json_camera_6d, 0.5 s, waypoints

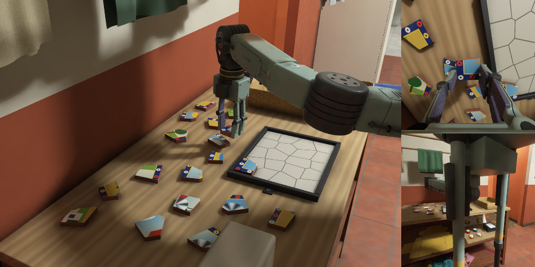R 80 -19 1097, -1 89 47, 73 32 -60, 45. Base. Camera 560, 0 -88 -47
{"arm": {"position": [0.080, -0.019, 1.097], "rotation": [0.681, -0.337, 0.650, 0.732, 0.321, -0.601], "gripper": 0.045}, "base": [0.000, 0.000, 0.000]}

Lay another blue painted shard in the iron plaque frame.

{"arm": {"position": [0.170, -0.037, 1.134], "rotation": [0.988, 0.067, -0.136, -0.151, 0.460, -0.875], "gripper": 0.041}, "base": [0.000, 0.000, 0.000]}
